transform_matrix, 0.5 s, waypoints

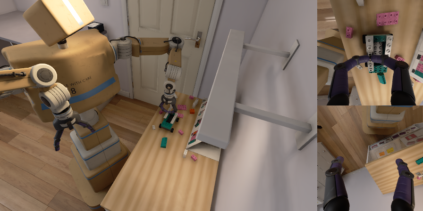R 284 -122 1043, 0 0 -100, 0 100 0, 126, tips 0 -74 146, 0 74 147. L 282 412 858, 2 2 -100, 90 44 3, 2, tips 0 9 130, 0 -9 131. Base. Camera 811 -147 1660, -53 48 -70, 63 77 5
right matrix: -1.000 0.000 -0.003 0.284 0.000 1.000 -0.003 -0.122 0.003 -0.003 -1.000 1.043; gripper: 0.126; thumb: 0.000 -0.074 0.146; index: 0.000 0.074 0.147
left matrix: -0.443 0.896 0.020 0.282 0.897 0.442 0.019 0.412 0.008 0.026 -1.000 0.858; gripper: 0.002; thumb: 0.000 0.009 0.130; index: 0.000 -0.009 0.131
base: 0.000 0.000 0.000

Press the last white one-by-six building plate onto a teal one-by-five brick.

right matrix: -1.000 0.000 -0.002 0.283 0.000 1.000 -0.002 -0.122 0.002 -0.002 -1.000 1.043
left matrix: -0.434 0.900 0.022 0.285 0.901 0.434 0.017 0.409 0.006 0.027 -1.000 0.855; gripper: 0.000; thumb: 0.000 0.007 0.128; index: 0.000 -0.006 0.129
